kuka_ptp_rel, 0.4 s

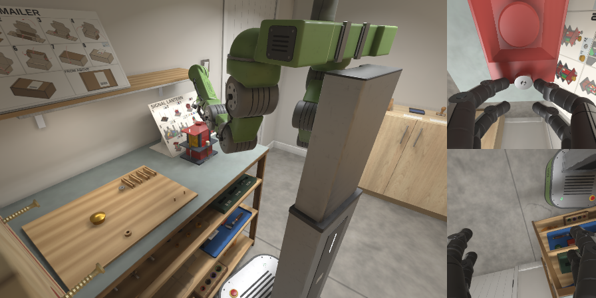R joints 73 -50 80 86 111 158 -51, 164 -464 89, 0 0 -100, 0 100 0, 126, tips 18 -74 147, 18 74 147, -18 74 147, -18 -74 147. L joints -20 24 56 37 144 137 -17, 593 -55 191, 5 -29 -96, 99 17 0, 31, tips 18 23 146, 18 -24 147, -18 -23 147, -18 24 146. Torso joints 747. Base. Camera -327 650 635, 66 -58 -48, -65 -76 3

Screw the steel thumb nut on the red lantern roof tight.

R: PTP_REL {A1 -0.11, A2 0.04, A3 -0.02, A4 -0.02, A5 -0.05, A6 0.02, A7 0.08}
L: PTP_REL {A1 -4.89, A2 -3.26, A3 -4.12, A4 12.47, A5 -13.62, A6 -2.09, A7 50.29}
L: GRIP(30.9)
